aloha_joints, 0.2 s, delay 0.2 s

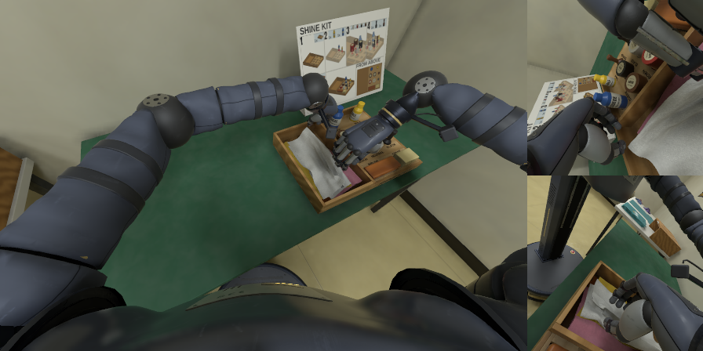R joints 70 68 -73 104 121 -81 -81, 421 -264 97, 2 5 -100, -38 93 4, 24, tips 15 27 124, 21 66 125, 4 67 125, -13 67 122, -27 69 110. L joints 84 -8 -91 65 55 -53 8, 605 -202 90, 39 16 -91, -38 92 0, 18, tips 15 -30 124, 21 -63 125, 4 -64 125, -13 -63 122, -28 -66 109. Torso joints 629. Base. Head -3 57. Camera 120 -4 526, 54 -3 -84, -5 -100 0
[1.460, -0.142, -1.597, 1.127, 0.960, -0.920, 0.139, 0.19, 0.015, -0.030, 0.124, 0.021, -0.063, 0.125, 0.004, -0.064, 0.125, -0.013, -0.063, 0.122, -0.028, -0.066, 0.109, 1.224, 1.188, -1.266, 1.814, 2.110, -1.415, -1.415, 0.25, 0.015, 0.027, 0.124, 0.021, 0.066, 0.125, 0.004, 0.067, 0.125, -0.013, 0.067, 0.122, -0.027, 0.069, 0.110, 0.629, 0.000, 0.000, 0.000, -0.051, 1.002]

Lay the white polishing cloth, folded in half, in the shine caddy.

[1.451, -0.091, -1.582, 1.197, 0.967, -0.922, 0.161, 0.10, 0.015, -0.035, 0.124, 0.021, -0.059, 0.125, 0.004, -0.059, 0.125, -0.013, -0.058, 0.122, -0.028, -0.060, 0.109, 1.225, 1.187, -1.266, 1.815, 2.109, -1.415, -1.412, 0.25, 0.015, 0.027, 0.125, 0.021, 0.066, 0.125, 0.004, 0.066, 0.125, -0.013, 0.067, 0.122, -0.027, 0.069, 0.110, 0.629, 0.000, 0.000, 0.000, -0.053, 0.999]
